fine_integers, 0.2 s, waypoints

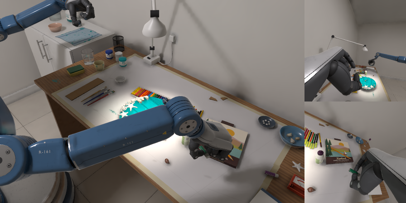R 530 -910 891, -1 0 -100, 89 -46 -1, 0, tips 25 51 155, 26 81 156, 9 64 89, -14 60 80, -31 60 72. L 666 -20 1103, -40 -75 -54, -48 67 -57, 13, tips 24 -42 154, 25 -91 156, 9 -61 105, -14 -57 94, -31 -55 85. Camera 37 -1117 1551, 56 53 -64, 68 -73 0
52973,-90984,89118,-26775,-16302,86,17,2454,5088,15481,2605,8073,15625,915,6397,8891,-1405,5998,7952,-3107,5961,7238,66560,-2029,110252,3955,-22979,10129,1288,2432,-4227,15406,2474,-9142,15617,918,-6147,10506,-1389,-5690,9423,-3055,-5530,8483

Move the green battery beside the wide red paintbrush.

52760,-81045,87481,-24963,-18832,0,39,2529,5529,15318,2593,7732,15473,918,6399,8882,-1423,6032,7909,-2997,5867,7310,64911,-2960,106627,1796,-24577,8928,1403,2425,-4151,15422,2467,-9178,15622,913,-6171,10459,-1397,-5685,9360,-3007,-5531,8422
